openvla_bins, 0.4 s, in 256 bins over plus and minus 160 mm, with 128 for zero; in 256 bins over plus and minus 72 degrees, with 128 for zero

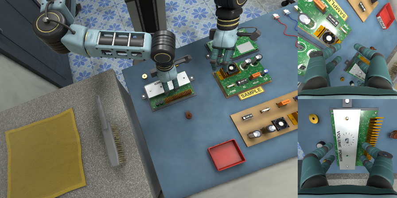R 71 -68 655, 15 33 93, 33 87 -36, 66, tips 18 -41 131, 19 41 131, -19 41 131, -19 -41 131. L 259 -124 588, 19 70 69, -52 66 -54, 29, tips 18 23 131, 19 -22 131, -19 -23 131, -19 23 130. Base. Camera 660, -14 -33 -93

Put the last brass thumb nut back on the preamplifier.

126 125 118 128 128 128 152 128 128 128 128 128 128 128 128 128 128 128 128 128 128 128 128 128 128 66 128 128 128 128 128 128 128 128 128 128 128 128 128 128 128
